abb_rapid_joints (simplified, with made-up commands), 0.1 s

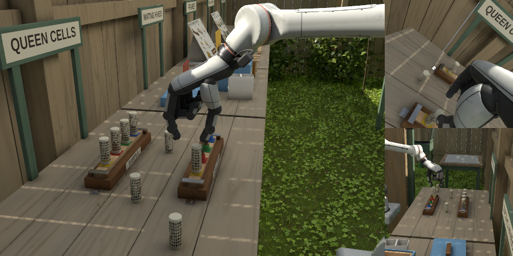R joints 15 -14 108 -1 56 -38, 557 -70 146, 4 0 -100, 100 3 4, 26, tips 21 33 177, 22 100 178, 9 61 102, -14 57 91, -30 55 81. Torso joints 301. Camera 365 719 471, 21 -91 -36, -97 -23 0
MoveAbsJ [15.2,-13.8,108.3,-0.6,56.3,-37.8], v10, fine, tool0;
g_MoveTo 26.3;
Set_thumb [21.2,33.0,176.5];
Set_index [21.6,100.1,178.1];
Set_middle [9.4,61.2,101.8];
Set_ring [-14.0,57.3,91.5];
Set_little [-30.3,54.5,80.8];
Set_torso [301.0];

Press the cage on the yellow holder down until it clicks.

MoveAbsJ [14.5,-11.4,106.2,-0.8,55.5,-36.9], v150, fine, tool0;
Set_thumb [21.4,32.6,176.5];
Set_index [21.3,99.4,178.1];
Set_middle [8.4,61.4,103.9];
Set_ring [-14.0,57.2,93.8];
Set_little [-29.8,54.3,82.3];
